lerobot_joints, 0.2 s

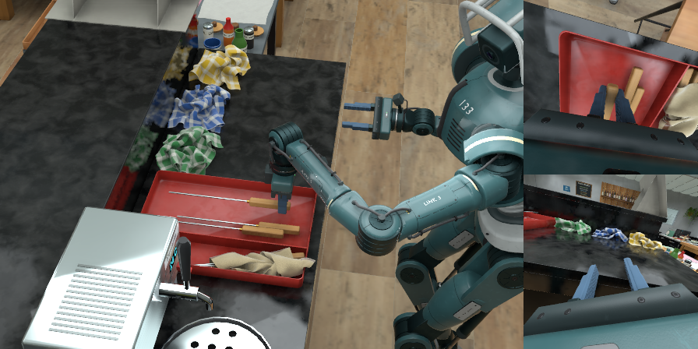R joints -34 -1 -9 140 -21 -19 170, 393 -189 32, 100 1 -2, 1 -91 42, 47. L joints 82 40 -74 87 84 -100 46, 518 214 51, 0 0 -100, 0 100 0, 17. Torso joints 410. Base. Camera 372 1545 1359, 11 -73 -67, -99 -16 1
{"right_j1.pos": -33.8, "right_j2.pos": -1.2, "right_j3.pos": -9.3, "right_j4.pos": 140.5, "right_j5.pos": -21.5, "right_j6.pos": -18.6, "right_j7.pos": 169.6, "right_grip.pos": 43, "left_j1.pos": 82.3, "left_j2.pos": 40.0, "left_j3.pos": -74.1, "left_j4.pos": 87.4, "left_j5.pos": 83.5, "left_j6.pos": -100.4, "left_j7.pos": 46.2, "left_grip.pos": 16, "t1.pos": 409.8, "forward.pos": 0.0, "left.pos": 0.0, "turn_left.pos": 0.0}

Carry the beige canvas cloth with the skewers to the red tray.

{"right_j1.pos": -33.8, "right_j2.pos": -1.1, "right_j3.pos": -9.3, "right_j4.pos": 140.5, "right_j5.pos": -21.4, "right_j6.pos": -18.6, "right_j7.pos": 169.6, "right_grip.pos": 43, "left_j1.pos": 81.3, "left_j2.pos": 39.7, "left_j3.pos": -74.4, "left_j4.pos": 86.8, "left_j5.pos": 82.7, "left_j6.pos": -99.3, "left_j7.pos": 45.9, "left_grip.pos": 12, "t1.pos": 409.8, "forward.pos": 0.0, "left.pos": -0.1, "turn_left.pos": 0.0}
